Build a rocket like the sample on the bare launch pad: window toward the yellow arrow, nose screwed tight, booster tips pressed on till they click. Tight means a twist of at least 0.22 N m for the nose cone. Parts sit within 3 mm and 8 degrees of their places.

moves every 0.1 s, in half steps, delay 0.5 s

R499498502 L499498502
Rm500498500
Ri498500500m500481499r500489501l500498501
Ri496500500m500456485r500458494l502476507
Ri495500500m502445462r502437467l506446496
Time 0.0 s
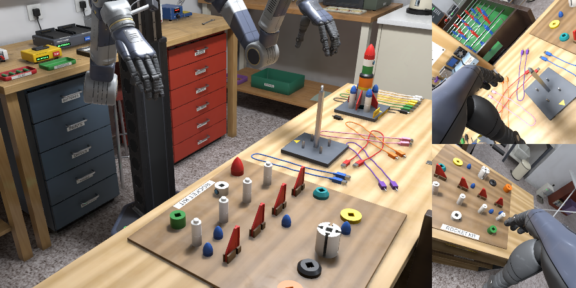C527 R458585498501600500562500421096t515488623i521606624m504606625r487607622l472604602e418601544 L573583573500600500438500578096t515512623i521394624m504394625r487393622l472396602e540599623

Rm502460457r503450448l507439468
Ri498500500m502483469l505462455
Rl501489465
Rm500499494l500500486
Rm500500496r500501495l501500495
Rl501501497 Le511500513
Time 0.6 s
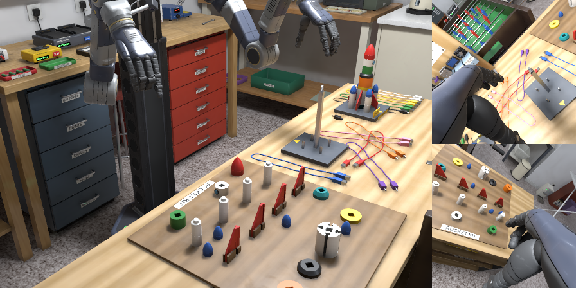C527 R458585498500600500561500421076t515488623i517605624m505552599r488550602l476562605e418601543 L573582573500600500438500578096t515512623i521394624m504394625r487393622l472396602e540599623

Rr500500498l501500498 Le530496529
Rr500500499l500501499 Le542494540
Le545490544
Le544486545
Le544482545
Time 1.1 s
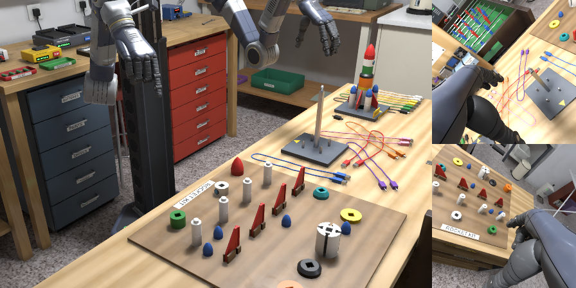C527 R458585498500600500562500421072t515488623i515605624m506544575r490540568l479538562e418601543 L573582573500600500438500578096t515512623i521394624m504394625r487393622l472396602e540599623

Le543478547
Le543474547
Le543468547
R497502501t500505501i500495501 L496504507e536472548
R490514497501498498500t500512501i500489501 L489516521e516492547
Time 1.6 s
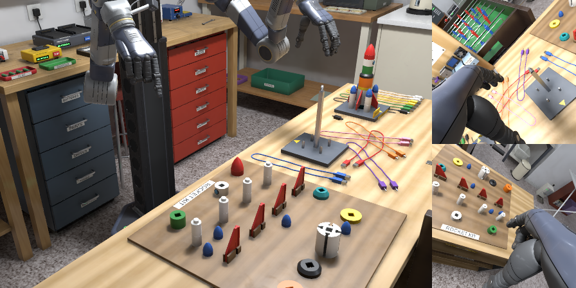C527 R458584498500600500562500421072t515488623i515605624m506544575r490540566l479539560e418601544 L573582573500600500438500578096t515512623i521394624m504394625r487393622l472396602e551597633

R480530490502496496500t500512501i500488501 L476530537e493524544
R471548483505494494500t500511499i500486494 L464546556e471552548
R464558479506492492500t500510493i500487487 L458558568e450572553
R462562478506492492500t500512485i500494492 L453566573e430578556
R465556477505494494500t500504493i500497492 L452568574
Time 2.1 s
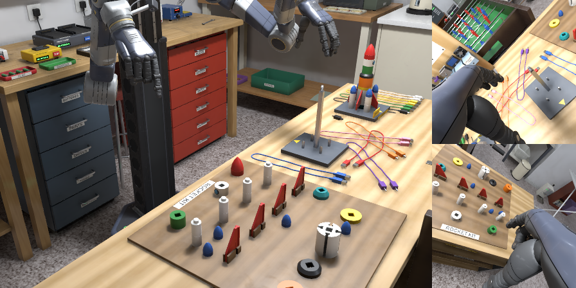C527 R458585498501600500562500421067t515491624i515602625m506544575r490540566l479539560e418601544 L573583574500600500438500578096t515512623i521394624m504394625r487393622l472396602e562589645

R473542483503496495500t500503494 L454566575
R482528491502496496500t500503497i500498500 L456564572
Rt500502496i499500500 L461556561
Rt500502499i500497499m500500499l500500499 L465550554
Rt500504500i501494497m500500497r500500497l500500498 L469548547
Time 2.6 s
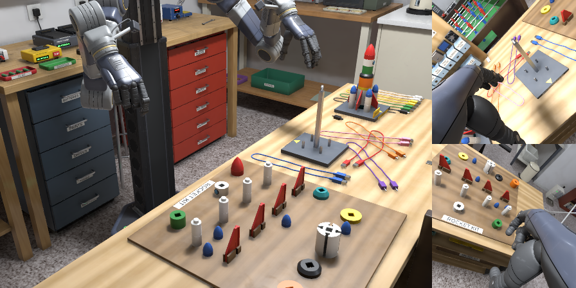C527 R449599492506600506567500425037t516512614i515583615m506544575r490540566l479539560e414608551 L563598590500600500438500578096t515512623i521394624m504394625r487393622l472396602e552604660

Rt500508500i501491498l501500497 L473542540
Rt500499498i500502499m500500501r500500501l500500501 L474538536
Rt500496499r500500502 L476538537
Ri499506500 L473546543
L467558550500502500500
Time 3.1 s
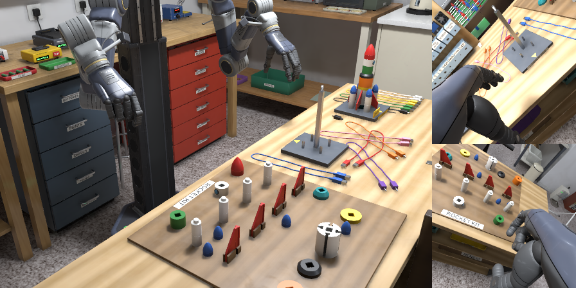C527 R446605490508599508568500427032t516514611i515579612m506544574r490540566l479539559e412610554 L552614607500600500438500578096t515512623i521394624m504394625r487393622l472396602e518621671

L462568557
L459576562
L461582563e423428471
L461584563e448440471
L461586561e467458481
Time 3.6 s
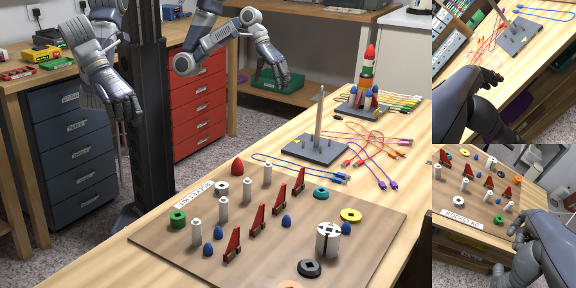C527 R446605490508599507568500427033t515514610i515580610m506544574r490540566l479539560e412610554 L546626618500600499438500578096t515512623i521394624m504394625r487393622l472396602e473618654

L463588558503500499500e478474495
L462588555e487486502
L463588553e495496506
L463588553e502506510
L465590554e512514499
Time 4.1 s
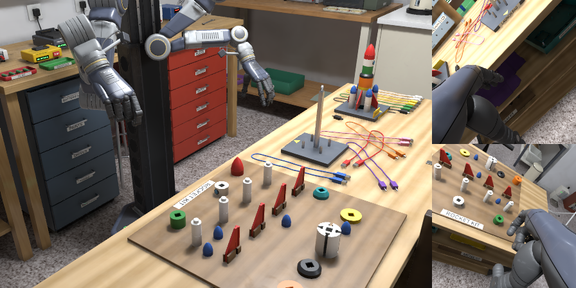C527 R446605490508599507568500427033t516514610i515580610m506544574r490540566l479539560e412610554 L535647634500600499438501579096t515512623i521394624m504394625r487393622l472396602e448598644

L464588551e519520499
L465586550e519524507
L469580547e518524514
L477560535
L485538524
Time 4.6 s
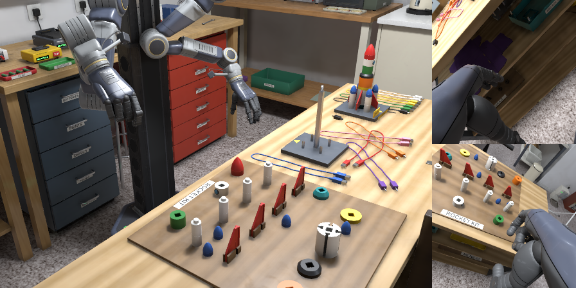C527 R446605490508599507568500427033t516514610i515580610m506544574r490540566l479539560e412610554 L525671648500600500438500579096t515512623i521394624m504394625r487393622l472396602e445595645

L492518511
hold
hold
hold
hold
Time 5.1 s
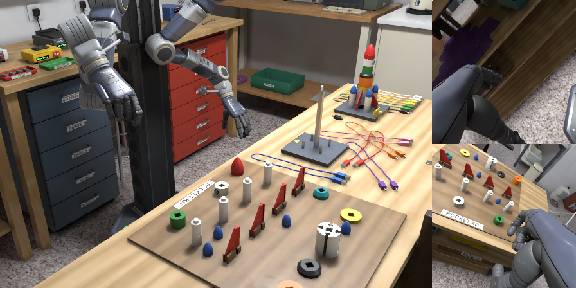C527 R446604490508599507568500427033t516514610i515580610m506544574r490540566l479539560e412610554 L517691659500600500438500579096t515512623i521394624m504394625r487393622l472396602e450601647

L501500503
hold
L500500504
R500496504
L501500503
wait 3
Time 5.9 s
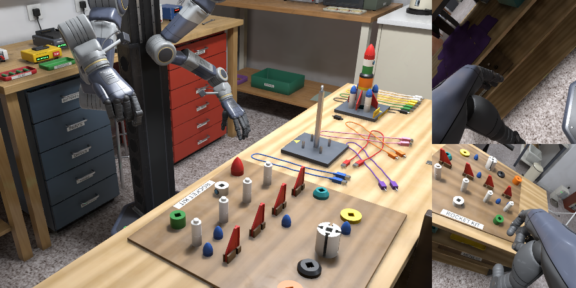C527 R446605490508599507568500427033t516514610i515580610m506544574r490540566l479539560e412610554 L516693660500600500438500579096t515512623i521394624m504394625r487393622l472396602e450602647

B501499504
B503496513
B506493524
B510490536
B513487547
B515484556
B517482563
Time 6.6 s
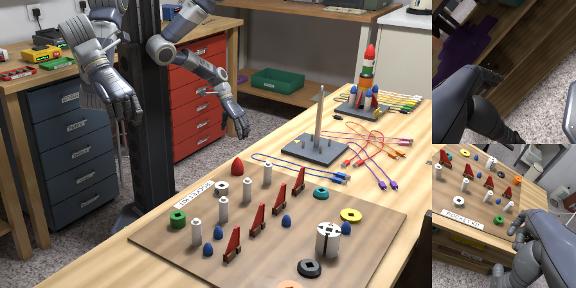C527 R447604490508599507568500427033t516514610i515580610m506544574r490540566l479539560e413610554 L516693661500600500438500578096t515512623i521394624m504394625r487393622l472396602e450602647

B519481569
B521480574
B521479577
B522479578
B521479577
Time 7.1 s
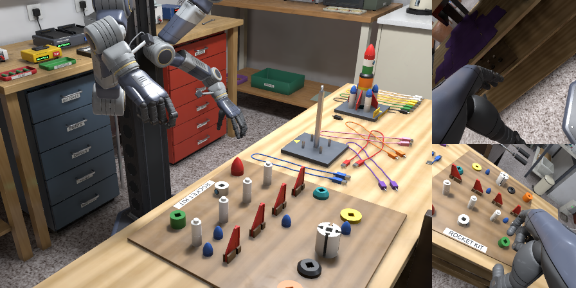C527 R469604484507599509578500438033t516514610i515580610m506544574r490540566l479539560e426610542 L513693663500600500427500568096t515512623i521394624m504394625r487393622l472396602e449602640

R500498504 B520479575
B519481570
B518483563
B515485555
B512487547
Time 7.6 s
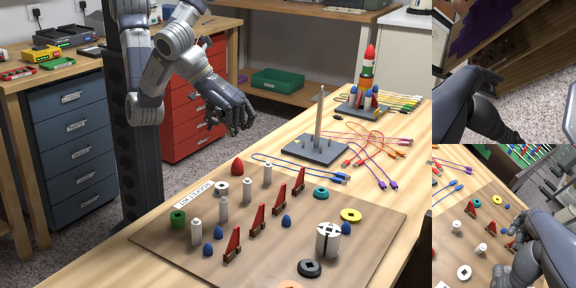C527 R517604481504599510594500465033t516514610i515580610m506544574r490540566l479539560e461610521 L504693664500600500410500543096t515512623i521394624m504394625r487393622l472396602e451602622

B510490537
B507493525
B503496513
hold
hold
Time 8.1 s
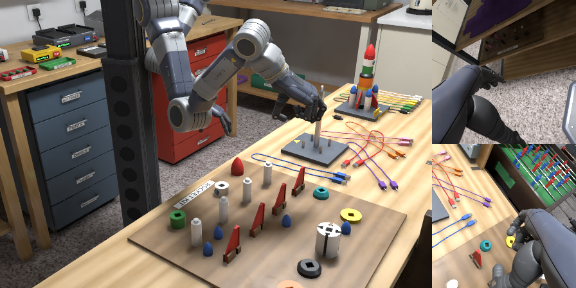C527 R551604488501599511599500487033t516514610i515580610m506544574r490540566l479539560e484610516 L498693664500600500402500522096t515512623i521394624m504394625r487393622l472396602e454602612

hold
hold
hold
R498518495504496500500
R493540487512492499500
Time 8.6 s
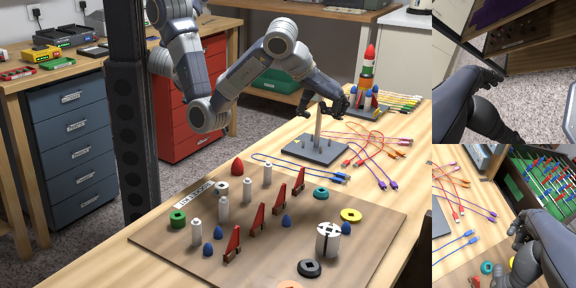C527 R563604493500599511600500495033t516514610i515580610m506544574r490540566l479539560e494610515 L495693663500600500401500513096t515512623i521394624m504394625r487393622l472396602e457602608

R491564477518488500500
R492584469522484500500
R491596466527480500500
R492596467526480502500
R497592471521484502500
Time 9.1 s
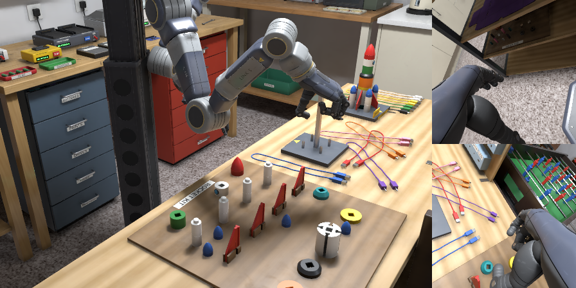C527 R563607492500599514600500497033t516514610i515580610m506544574r490540566l479539560e493611515 L495693663500600500401500514096t515512623i521394624m504394625r487393622l472396602e456602608

R500586478517488502500
R504568488511492501500
R508546497504496500500
R505522503
R501504503
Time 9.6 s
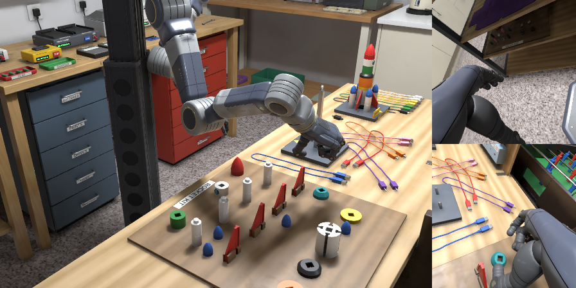C527 R561629485495594533599501512033t516514610i515580610m506544574r490540566l479539560e491610514 L495693663500600500401500514096t515512623i521394624m504394625r487393622l472396602e456602608

hold
hold
hold
R507508504500502500500
R515518506500504500500
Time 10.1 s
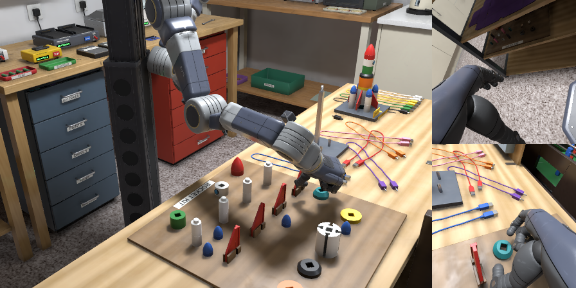C527 R562645482492590542598500519033t516514610i515580610m506544574r490540566l479539560e493608511 L495693663500600500401500514096t515512623i521394624m504394625r487393622l472396602e456602608

R515528506500504500500
R509536505
R504532505
R501522503
R499510502498502499500
